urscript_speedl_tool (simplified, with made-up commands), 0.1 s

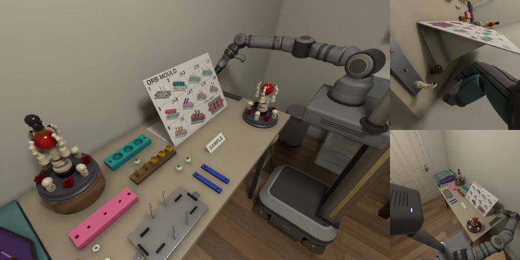R 127 485 1105, -36 89 28, -62 -1 -79, 17, tips 13 19 105, 13 60 105, 5 36 62. Base. Camera 1400, 0 64 77, 100 0 0

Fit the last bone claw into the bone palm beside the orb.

speedl(in_tool([0.002, -0.001, 0.004, 0.00, 0.00, 0.00]), a=5)
rq_move(203)
set_thumb([0.000, 0.000, 0.000])
set_index([0.000, 0.000, 0.000])
set_middle([0.000, 0.000, 0.000])
set_base([0.000, 0.000, 0.00])
